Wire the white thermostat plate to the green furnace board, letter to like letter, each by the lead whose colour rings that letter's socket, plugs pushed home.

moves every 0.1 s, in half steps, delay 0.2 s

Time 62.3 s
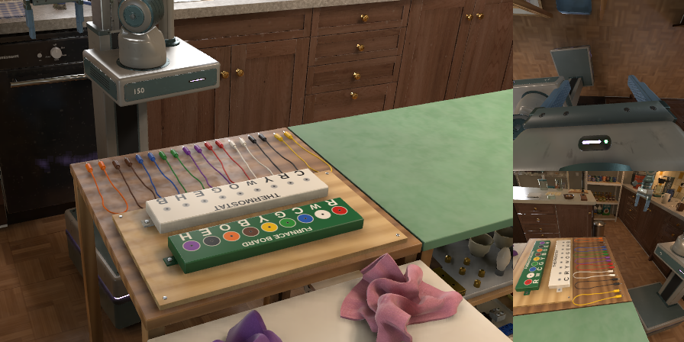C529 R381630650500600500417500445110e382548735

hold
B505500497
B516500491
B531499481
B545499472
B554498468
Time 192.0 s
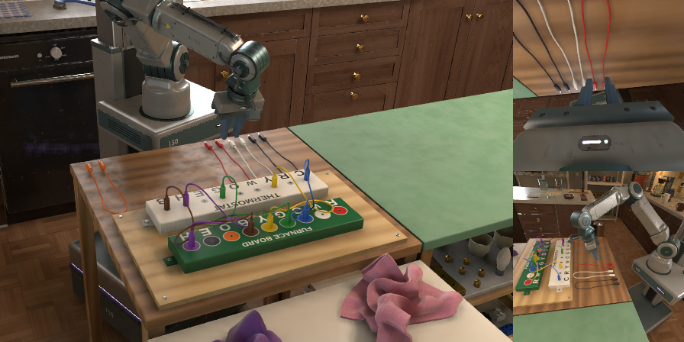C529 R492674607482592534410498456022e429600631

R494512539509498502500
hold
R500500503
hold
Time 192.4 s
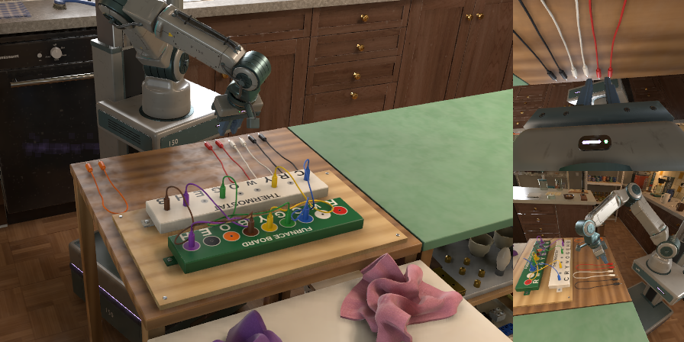C529 R490678619477587544411500454022e428602629

hold
hold
R495508512512500507500
R489516522525500513500
R488520524531500516500
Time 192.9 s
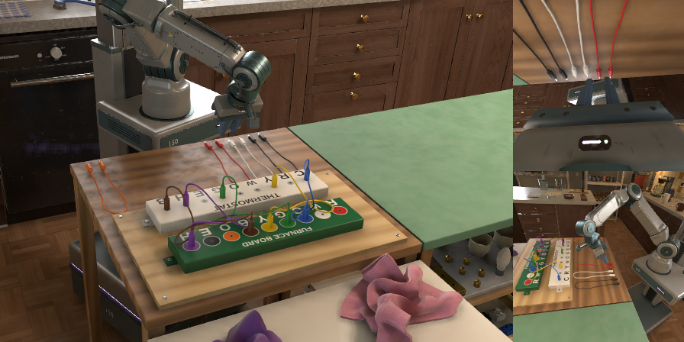C529 R490678620476585547411500454022e429603628

R488518524531500516500
R491522524531500516500
R491526521530500514500
R492530516522500511500
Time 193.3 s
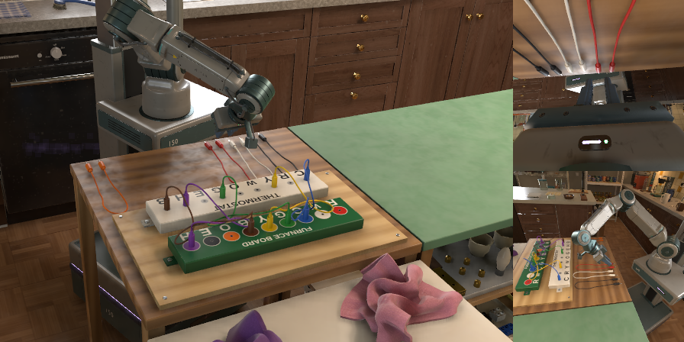C529 R488682624468570563411500454022e432609623

R494534513514500509500
R495532509506500505500
R497524503
R499512502
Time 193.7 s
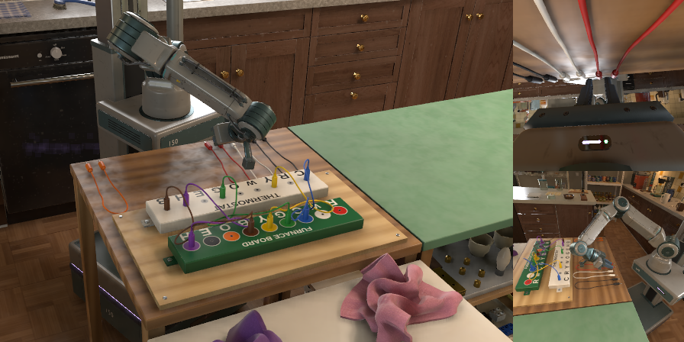C529 R486689628463557573411500454022e435620617

hold
R500504500500500500500
hold
hold
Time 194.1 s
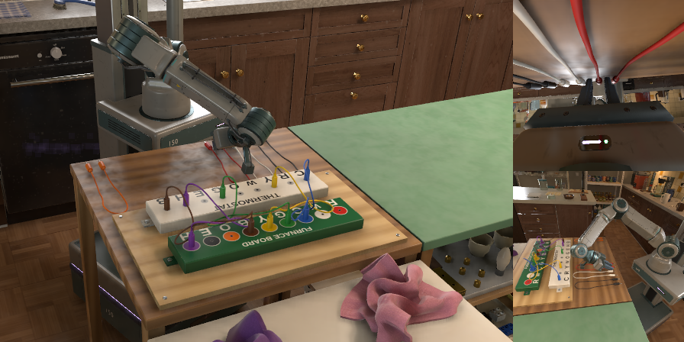C529 R486690628463557573411500454021e435620617

R500504500500500500478
hold
hold
hold
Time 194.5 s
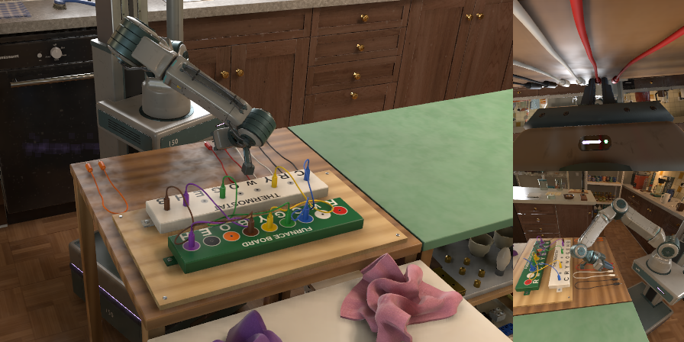C529 R486690628462556573411500454011e435621616

R500492500
R500470500
R503446497490502497500
R509438489475506492500e488428542
R515442479464508491500
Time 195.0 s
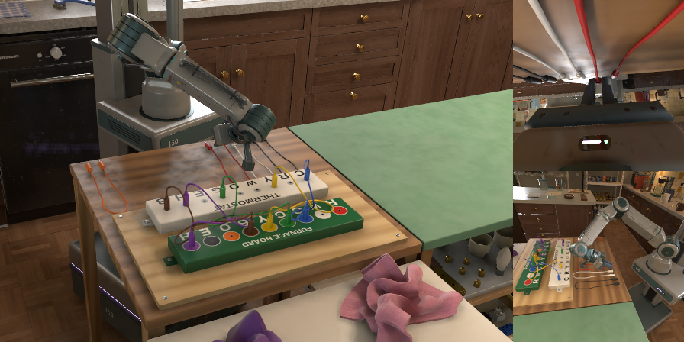C529 R486686628463558573411500455011e435619617

R524450468459508490500
R531464456458510488500
R536478450458510488500
R538486448458510488500
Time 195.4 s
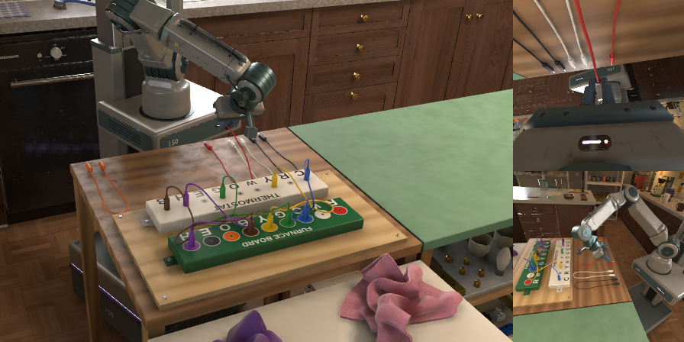C529 R490675622472578556408495461011e433604627

R539490447458508488500
R537492445458508488500
R537492445458510488500
R539490447456510490500
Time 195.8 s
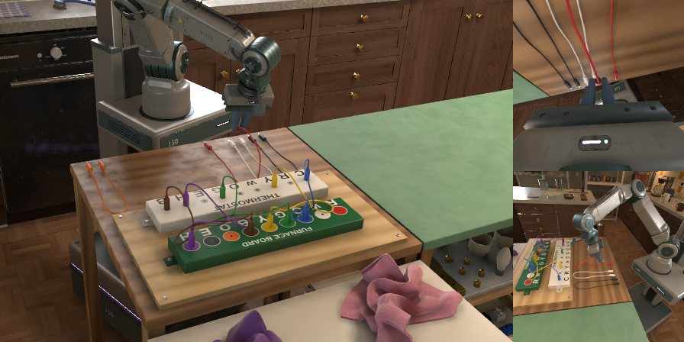C529 R499672611482593531405492469011e434596633

R538492448456508490500
R539492447458508488500
R537490445458510488500
R537490445458510488500
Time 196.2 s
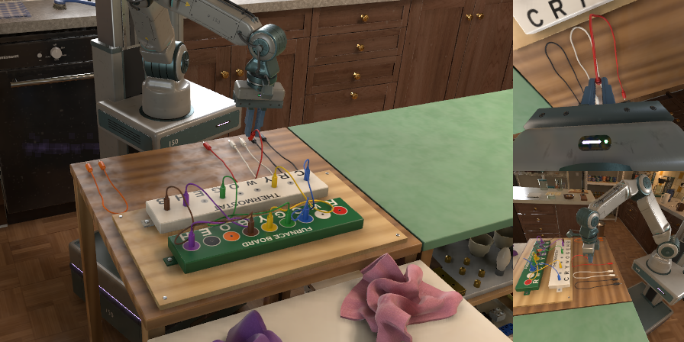C529 R507670599491600501403491478011e437591639

R539492447458508488500
R537492445456508490500
R537492445456510490500
R540492445459510490500
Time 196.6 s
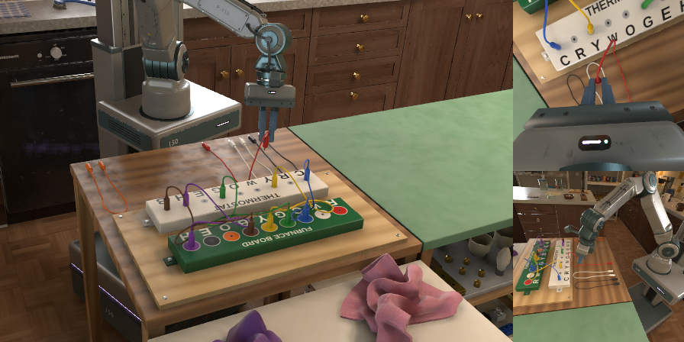C529 R516668586499594466401495488011e443586644

R540496442464508491500
R539508444474504494500e526524472
R534524450e520540454
R523534459
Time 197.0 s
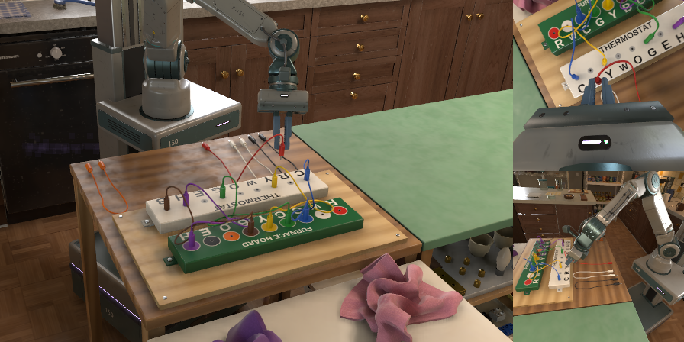C529 R525667574503583444400499494011e450587643

R512532476
R506522489e501520477
R501512496
hold
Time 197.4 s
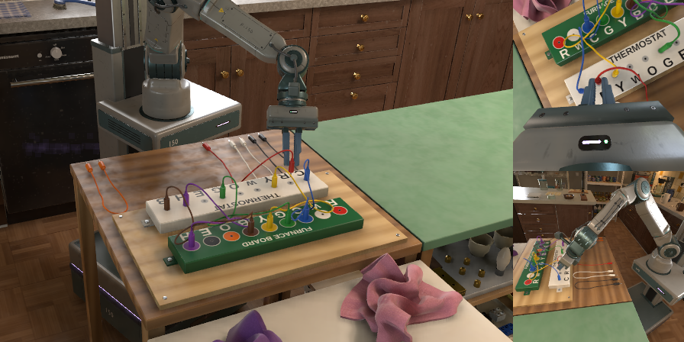C529 R529673568503582443400499494011e453593637

hold
hold
hold
R500500503
R499502504
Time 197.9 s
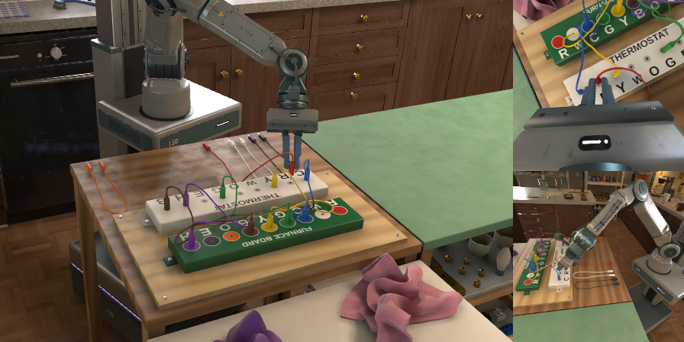C529 R529674568503582443400500494011e452594635

R499506504
R499510502
R500512500
R500510500
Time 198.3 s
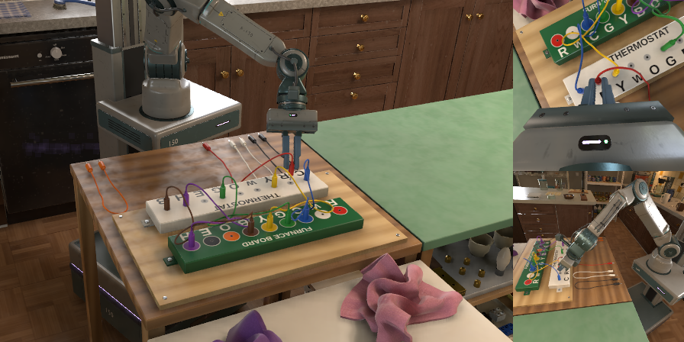C529 R529675568503582443400500494011e452594635

R500510500
R500512500
R500516500
R499514502500502500500e498512490
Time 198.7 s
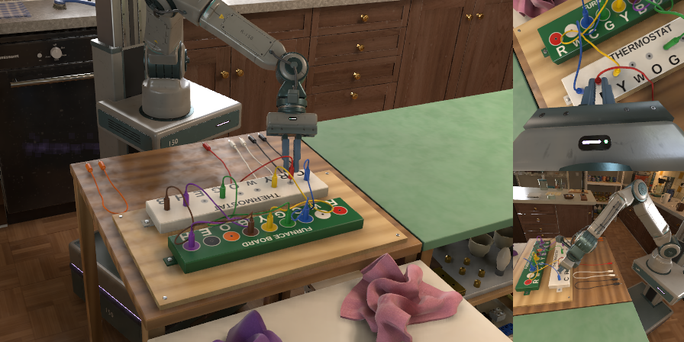C529 R529677568503582443400500494011e453595635

R499516502e493516486
R500518500e493516484
R500520500e493516484
R500524500e497514487
